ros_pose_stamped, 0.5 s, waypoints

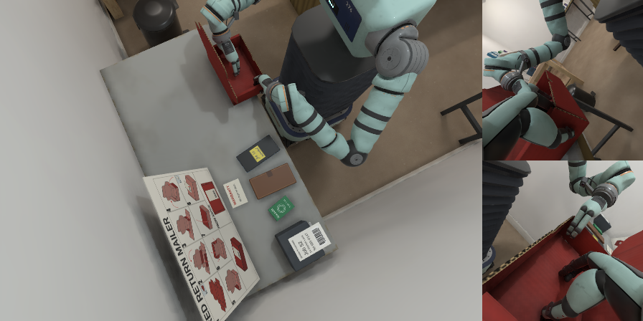R 450 -87 816, 0 0 -100, 0 100 0, 50, tips 12 10 106, 17 73 108, 3 73 105. L 404 54 829, 18 -14 -97, -3 99 -14, 4, tips 14 -34 104, 16 -51 104, 4 -52 104. Base. Camera 659 413 1772, -8 -16 -98, -90 44 0
right_pose: {position: {x: 0.4497, y: -0.0873, z: 0.8160}, orientation: {x: -0.002, y: 1.000, z: 0.000, w: 0.001}}
right_gripper: {position: 0.0504}
right_thumb: {thumb_x: 0.0119, thumb_y: 0.0100, thumb_z: 0.1064}
right_index: {index_x: 0.0172, index_y: 0.0733, index_z: 0.1077}
right_middle: {middle_x: 0.0033, middle_y: 0.0727, middle_z: 0.1055}
left_pose: {position: {x: 0.4035, y: 0.0541, z: 0.8294}, orientation: {x: -0.020, y: 0.993, z: -0.071, w: 0.089}}
left_gripper: {position: 0.0041}
left_thumb: {thumb_x: 0.0136, thumb_y: -0.0344, thumb_z: 0.1037}
left_index: {index_x: 0.0163, index_y: -0.0505, index_z: 0.1038}
left_middle: {middle_x: 0.0035, middle_y: -0.0516, middle_z: 0.1037}
base: {forward: 0.0000, left: 0.0000, turn_left: 0.000}

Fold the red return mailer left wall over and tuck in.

right_pose: {position: {x: 0.4504, y: -0.0890, z: 0.8026}, orientation: {x: -0.002, y: 1.000, z: 0.000, w: -0.001}}
right_gripper: {position: 0.0710}
right_thumb: {thumb_x: 0.0129, thumb_y: -0.0012, thumb_z: 0.1059}
right_index: {index_x: 0.0171, index_y: 0.0822, index_z: 0.1065}
right_middle: {middle_x: 0.0035, middle_y: 0.0839, middle_z: 0.1057}
left_pose: {position: {x: 0.4051, y: 0.0520, z: 0.8291}, orientation: {x: -0.021, y: 0.993, z: -0.073, w: 0.088}}
left_gripper: {position: 0.0000}
left_thumb: {thumb_x: 0.0125, thumb_y: -0.0492, thumb_z: 0.0984}
left_index: {index_x: 0.0190, index_y: -0.0401, index_z: 0.1042}
left_middle: {middle_x: 0.0037, middle_y: -0.0378, middle_z: 0.1042}
